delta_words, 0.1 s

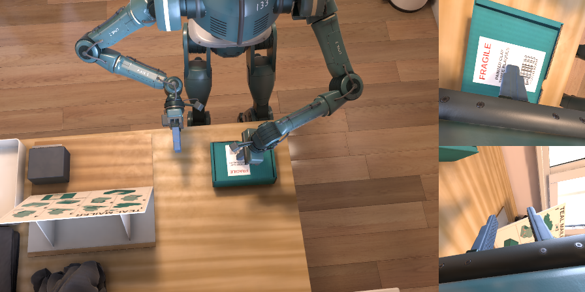R -109 1425 541, 8 21 -97, 0 -98 -21, 50. L 102 1473 528, -35 94 -2, -8 -1 100, 0. Base. Camera 2323, 2 93 36, 100 -2 0

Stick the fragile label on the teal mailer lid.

R right 1 away 1 tipaway 0 L left 2 down 2 away 29 tipaway 0 B500500500
